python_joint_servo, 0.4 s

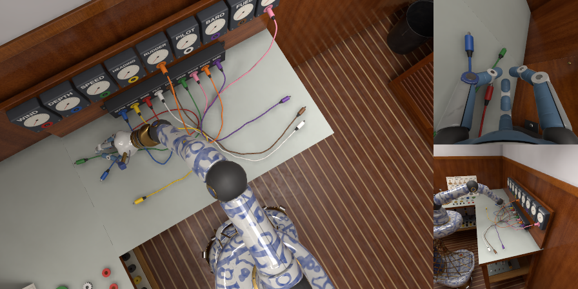R joints 1 64 17 74 -104 -42 111, 690 300 915, 29 84 -47, 89 -6 46, 15, tips 0 -16 146, 14 7 146, -14 8 146. Torso joints 561. Base. Camera 342 50 2018, 16 -9 -98, -50 -87 0
arm.servo_j([0.015, 1.117, 0.296, 1.295, -1.819, -0.728, 1.943])
arm.gripper.move(0.015)
arm.move_thumb(0.000, -0.016, 0.146)
arm.move_index(0.014, 0.007, 0.146)
arm.move_middle(-0.014, 0.008, 0.146)
torso.move(0.561)
base.move(0.000, 0.000, 0.000)

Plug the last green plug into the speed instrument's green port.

arm.servo_j([-0.154, 1.243, 0.133, 0.964, -2.047, -0.867, 2.260])
arm.gripper.move(0.016)
arm.move_middle(-0.015, 0.008, 0.146)
